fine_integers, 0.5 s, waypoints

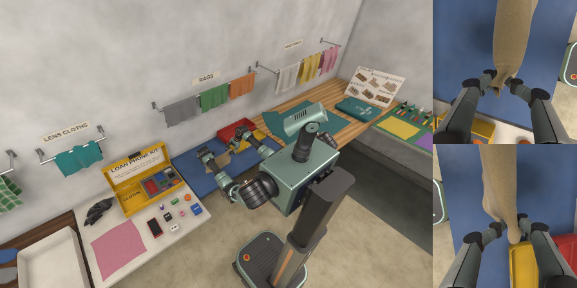R 636 -105 883, 23 25 -94, 97 -2 24, 3, tips 0 -3 145, 12 12 150, -12 23 145. L 632 100 882, 25 -24 -94, -97 -9 -24, 5, tips 0 6 144, 12 -10 150, -12 -23 144. Base. Camera -256 642 2072, 60 -42 -69, -60 -80 -3
63618,-10494,88267,-21691,-21983,-5386,341,0,-272,14538,1151,1240,15047,-1152,2318,14512,63239,10050,88196,22508,-21108,5606,505,0,578,14446,1151,-983,14973,-1151,-2291,14441,0,0,0

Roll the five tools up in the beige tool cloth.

63601,-10496,88267,-21683,-21963,-5245,0,0,800,14033,1152,-688,14251,-1151,2255,14503,63255,9962,88219,22491,-21164,5470,0,0,-1348,13371,1152,1656,13653,-1151,-1800,14304,163,-535,-5
